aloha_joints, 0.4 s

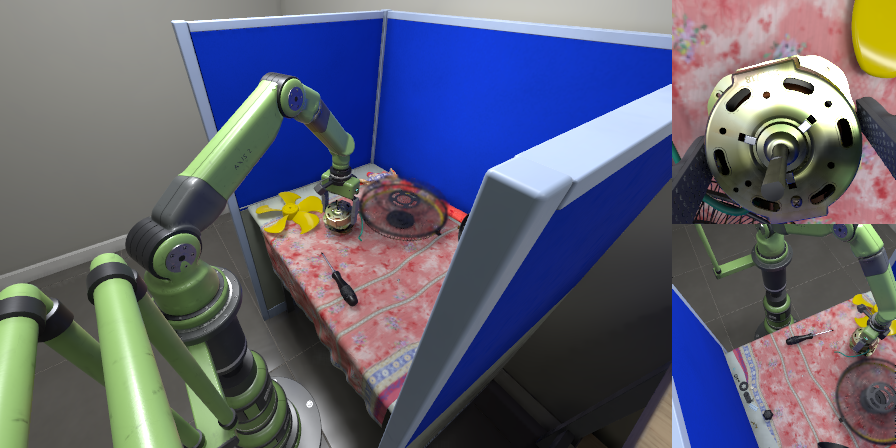R joints -22 58 79 -13 52 -15, 458 185 71, -2 0 -100, -38 92 1, 98. Camera 47 -410 646, 42 63 -65, 83 -56 0
[-0.380, 1.004, 1.381, -0.230, 0.904, -0.256, 0.95]

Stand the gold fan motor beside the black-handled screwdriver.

[-0.381, 0.844, 1.769, -0.080, 0.357, -0.109, 0.85]
